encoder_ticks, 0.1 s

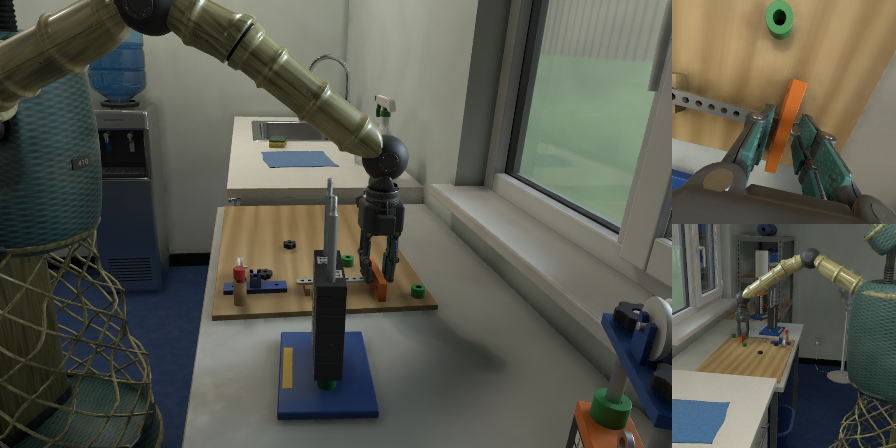R joints 121 -4 14 68 -13 -53 84, 924 -49 53, 1 0 -100, 91 42 0, 32. Torso joints 618. Base. Camera 1065 -971 494, -23 91 -35, 97 26 4
3420,1998,2213,2821,1901,1439,3007,32,618,0,0,2048

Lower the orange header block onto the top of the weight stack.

3420,1998,2213,2822,1901,1440,3008,9,618,0,0,2048
